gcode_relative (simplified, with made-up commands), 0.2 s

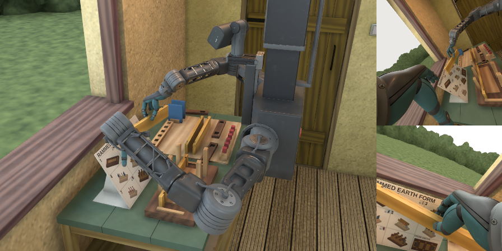R 581 -185 294, 5 22 -97, 98 -20 1, 10, tips 15 34 124, 23 59 125, 6 59 125, -10 42 56. L 469 328 433, 13 -23 -97, -48 84 -26, 96, tips 15 12 123, 21 -106 124, 4 -106 125, -13 -107 122. Base. Camera -53 1332 1104, 25 -85 -46, -96 -28 0

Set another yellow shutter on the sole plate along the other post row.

T1 G91 G1 X0.0 Y0.0 Z0.0 A0.0 B0.0 C0.0 S0.0
M100 (base) -1.4 0.1 0.0
